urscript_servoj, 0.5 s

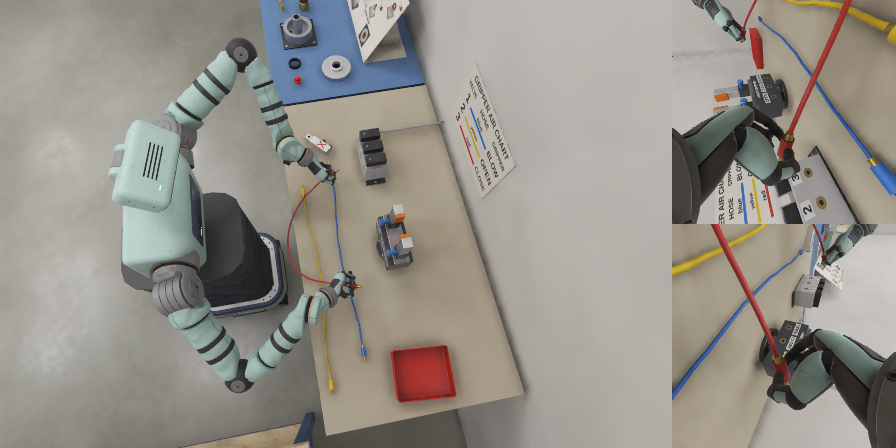R joints 22 54 -7 119 71 -64 -36, 537 -277 104, 73 -21 -65, 28 96 1, 5, tips 15 26 90, 15 49 92, 5 38 53. L joints 115 60 -125 122 14 -43 70, 539 126 100, 71 20 -68, -28 96 -1, 4, tips 15 -27 90, 16 -50 92, 5 -37 53. Torso joints 231. Base. Camera 445 -431 1227, 6 31 -95, 98 -18 0
servoj([0.3897, 0.9434, -0.1177, 2.0833, 1.2420, -1.1243, -0.6250]) # right
rq_move(239) # right
set_thumb([0.015, 0.026, 0.090]) # right
set_index([0.015, 0.049, 0.092]) # right
set_middle([0.005, 0.038, 0.053]) # right
servoj([2.0026, 1.0421, -2.1780, 2.1302, 0.2504, -0.7546, 1.2181]) # left
rq_move(241) # left
set_thumb([0.015, -0.027, 0.090]) # left
set_index([0.016, -0.050, 0.092]) # left
set_middle([0.005, -0.037, 0.053]) # left
set_torso([0.231])
set_base([0.000, 0.000, 0.0000])

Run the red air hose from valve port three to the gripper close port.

servoj([0.6761, 0.7793, -0.3381, 1.8639, 1.3273, -1.1195, -0.8402]) # right
rq_move(255) # right
set_thumb([0.016, 0.031, 0.088]) # right
set_index([0.016, 0.044, 0.089]) # right
servoj([1.8606, 1.1425, -2.0702, 1.8650, -0.1836, -0.2035, 1.0746]) # left
rq_move(255) # left
set_thumb([0.017, -0.032, 0.089]) # left
set_index([0.016, -0.045, 0.089]) # left
set_middle([0.005, -0.038, 0.052]) # left
set_base([0.000, 0.000, 0.0002])
